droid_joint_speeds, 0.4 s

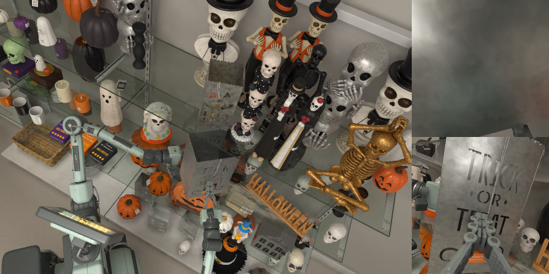R joints 83 31 -54 98 -69 29 -20, 591 105 1209, 25 96 10, 97 -25 0, 0. L joints 0 128 22 125 -135 38 3, 610 270 1199, 99 -4 -11, -11 -1 -99, 44. Torso joints 273. Camera 193 -443 2412, 30 52 -80, 94 -30 16

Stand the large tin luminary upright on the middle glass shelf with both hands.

[0.01, -0.57, 0.09, -0.72, 0.15, 0.22, -0.51, 1.00, -0.16, -0.08, -0.11, -0.39, -0.08, -0.22, -0.18, 0.62, 0.000]
